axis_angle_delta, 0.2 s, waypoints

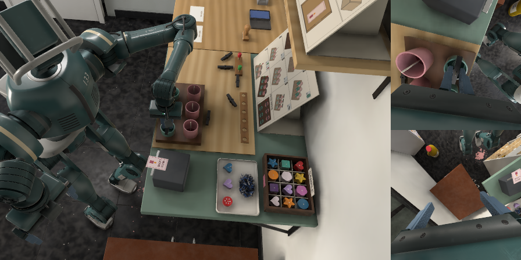R 356 -322 317, 0 0 -100, 0 100 0, 110. L 356 160 74, 1 1 -100, -91 -42 -1, 16. Base. Camera 719 -362 1031, -23 49 -84, 88 48 4

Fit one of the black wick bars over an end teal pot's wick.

right position: 0.0 0.0 0.0
left position: 0.0 0.0 -0.1; rotation: -0.77 0.60 0.21 0.1; gripper: 3.1
base: 0.0 0.0 0.0
